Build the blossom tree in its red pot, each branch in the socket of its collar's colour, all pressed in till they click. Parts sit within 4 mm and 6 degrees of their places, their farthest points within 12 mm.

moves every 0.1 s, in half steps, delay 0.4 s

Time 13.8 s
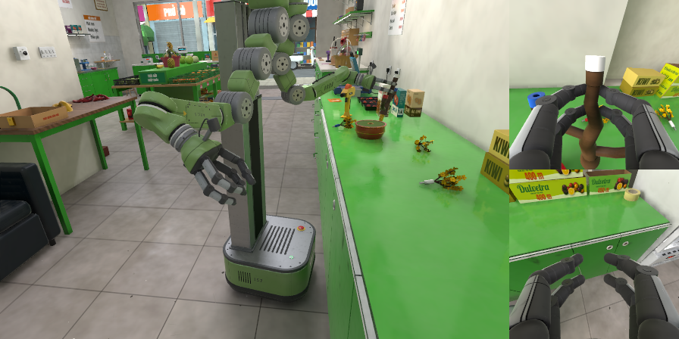C524 R481574387571560464457497410029t518477647i518522647m482523646r482477646e475549476 L663563623586523454456485411010t518511644i518485645m482484645r482515645e539565623

L476526557505476491500
L488530534504486496500
L496530517
L499522506500498500500
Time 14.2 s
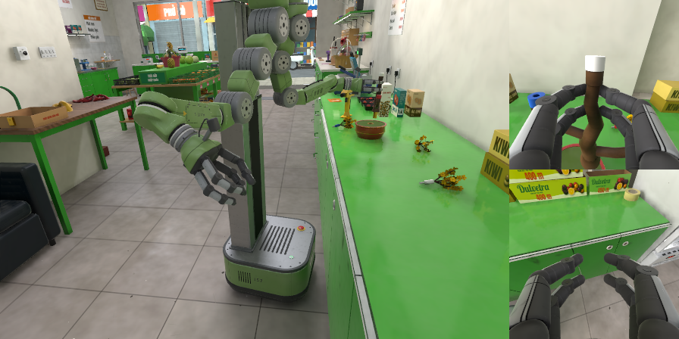C524 R481574387571560464457497410029t518477647i518522647m482523646r482477646e475549476 L655564647598506483483495402010t518511644i518485645m482484645r482515644e529567617

L500514502
L500506500
hold
hold
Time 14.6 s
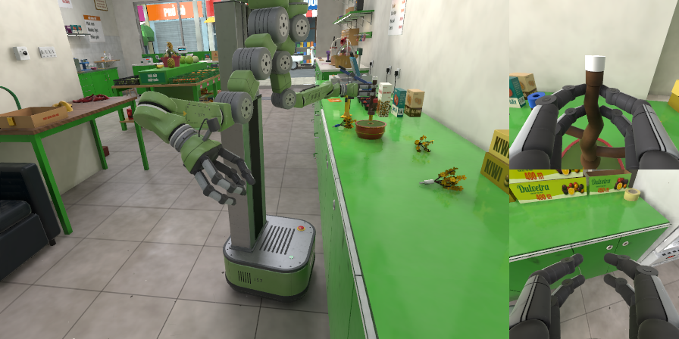C524 R481574387571560464457497410029t518477647i518522647m482523646r482477646e475549476 L652570653600503492492498400010t518511644i518485645m482484645r482515645e527568615

hold
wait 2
L502502502
L504504502
L504506502500498498500
